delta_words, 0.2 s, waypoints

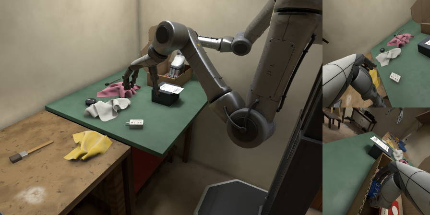R 116 520 1251, 0 100 0, -52 0 -85, 50, tips 13 17 134, 25 83 135, 7 84 135, -11 78 131. L -54 337 718, 0 100 0, 87 0 -49, 104, tips 9 10 133, 25 -112 135, 6 -113 135, -11 -113 131. Base. Camera 1350, 1 50 87, 100 -3 0

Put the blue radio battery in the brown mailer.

R down 3 tipaway 0 close 15t500514498i499492499m500494499 L right 0t500500500m500500500
